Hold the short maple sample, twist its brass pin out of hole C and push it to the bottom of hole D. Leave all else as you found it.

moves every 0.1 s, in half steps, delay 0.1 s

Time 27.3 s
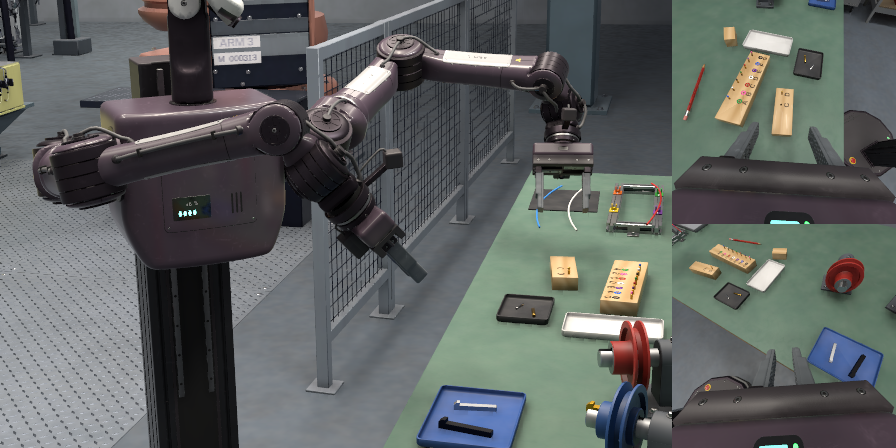C516 R525628626562575521532500405023e410589631 L600641750491575434401500514070e528578800

hold
hold
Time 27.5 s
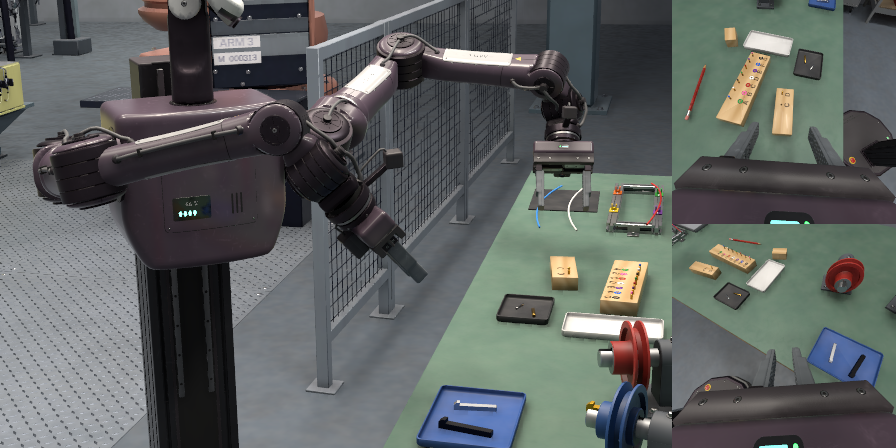C516 R525628626562575521532500405023e410589631 L601640750490575434401500514070e528577800

hold
hold
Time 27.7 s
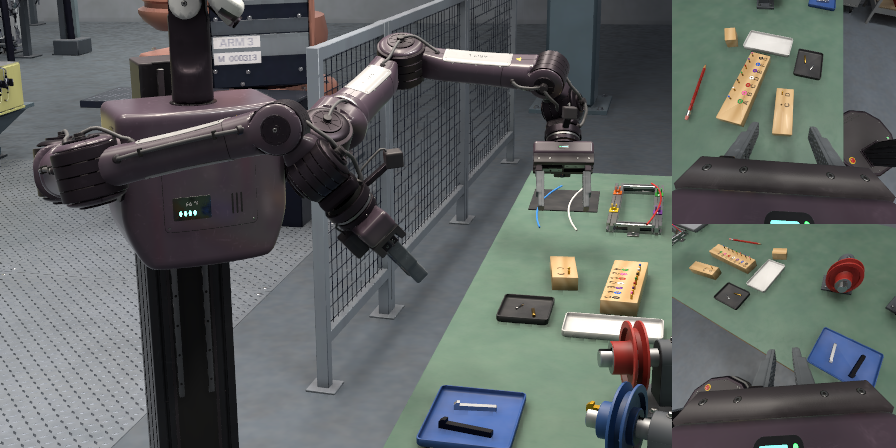C516 R525628626562575521532500405023e410589631 L601640750490575434401500514070e528577800

hold
L497498502
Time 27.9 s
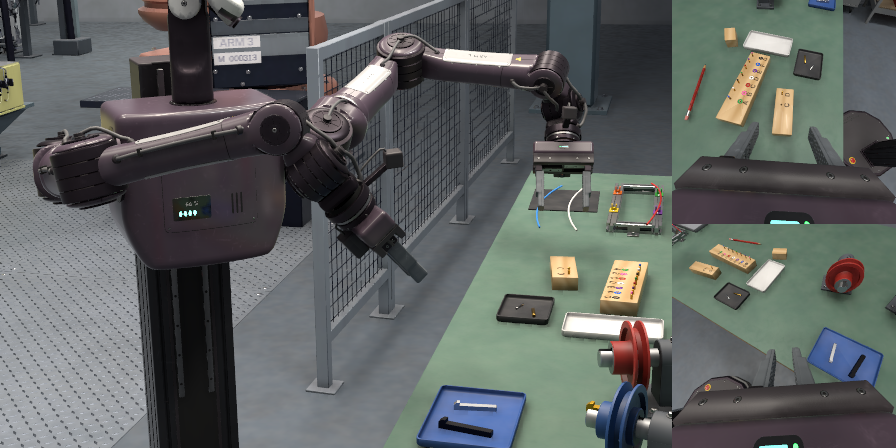C516 R525628626562575521532500405023e410589631 L601640750490575434401500514070e528577800

hold
R497498502
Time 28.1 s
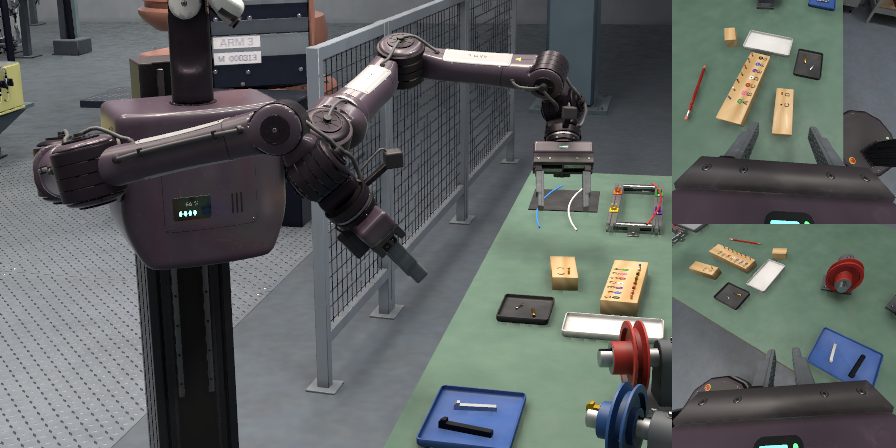C516 R525628626562575521532500405023e410589631 L600640750490575434401500514070e528577800

hold
hold
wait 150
done
